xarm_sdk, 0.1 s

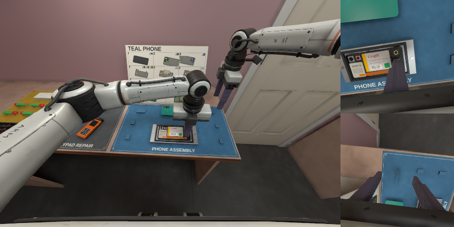R 573 -236 100, 0 0 -100, -100 9 0, 83. L 424 -73 32, 1 0 -100, -5 -100 0, 0. Base. Head 0 48. Camera 147 1 473, 67 0 -74, 0 -100 0
right.set_servo_cartesian([572.8, -236.0, 100.2, -179.9, 0.0, -95.4])
right.set_gripper_position(552)
left.set_servo_cartesian([423.9, -73.4, 32.2, -179.8, -0.3, -2.9])
left.set_gripper_position(0)
base.move(0.0, 0.0, 0.0)
head.move(0.1, 48.0)

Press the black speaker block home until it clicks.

right.set_servo_cartesian([574.7, -236.9, 99.0, -180.0, 0.0, -95.3])
left.set_servo_cartesian([424.0, -73.7, 20.4, -179.8, -0.1, -2.9])
base.move(0.0, -0.1, 0.0)
